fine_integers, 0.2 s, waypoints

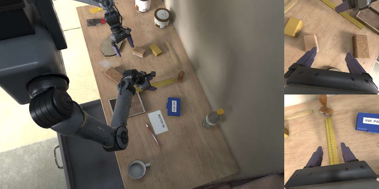R 505 -21 853, 63 0 -77, 0 -100 0, 59. L 412 216 896, 21 -52 -83, -90 -43 4, 94. Base. Camera 173 -559 2100, 19 36 -91, 95 -30 7
50466,-2051,85345,-29573,-61,-10592,5900,41234,21611,89575,23055,-14351,6775,9400,0,0,0

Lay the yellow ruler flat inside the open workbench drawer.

50467,-2052,84945,-29573,-68,-10585,5900,41237,21616,89575,23055,-14351,6775,9400,0,1,0
